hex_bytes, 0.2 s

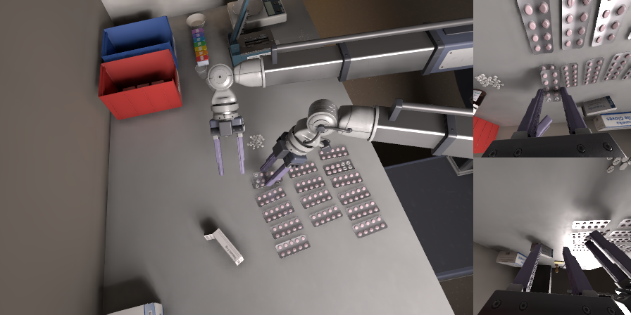R -95 712 375, 3 69 -72, 100 0 3, 44. L -3 746 371, -53 84 -13, 24 -1 -97, 34. Camera 790, -10 86 50, 99 12 0

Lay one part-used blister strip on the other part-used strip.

8037FF7FD8008008007337E67CC80980D8027F39A4
